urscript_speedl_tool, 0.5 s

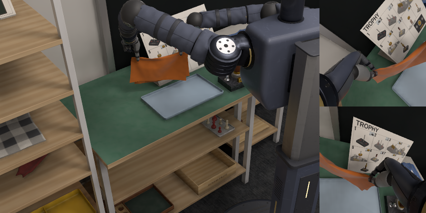R 39 938 1707, -17 98 -4, -14 2 99, 0, tips 15 41 125, 17 53 126, 7 45 63, -10 43 56, -22 42 51. L -161 938 1676, 9 100 0, 15 -1 -99, 0, tips 15 -39 125, 17 -52 126, 7 -45 63, -10 -43 56, -22 -42 51. Base. Camera 1918, -4 59 81, 100 6 0

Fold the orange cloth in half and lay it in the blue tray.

speedl(in_tool([0.000, 0.000, 0.000, 0.00, 0.00, 0.00]), a=5) # right
rq_move(255) # right
set_thumb([0.000, 0.000, 0.000]) # right
set_index([0.000, 0.000, 0.000]) # right
set_middle([0.000, 0.000, 0.000]) # right
set_ring([0.000, 0.000, 0.000]) # right
set_little([0.000, 0.000, 0.000]) # right
speedl(in_tool([0.000, 0.000, 0.000, 0.00, 0.00, 0.00]), a=5) # left
rq_move(255) # left
set_thumb([0.000, 0.000, 0.000]) # left
set_index([0.000, 0.000, 0.000]) # left
set_middle([0.000, 0.000, 0.000]) # left
set_ring([0.000, 0.000, 0.000]) # left
set_little([0.000, 0.000, 0.000]) # left
set_base([0.001, 0.000, 0.000])
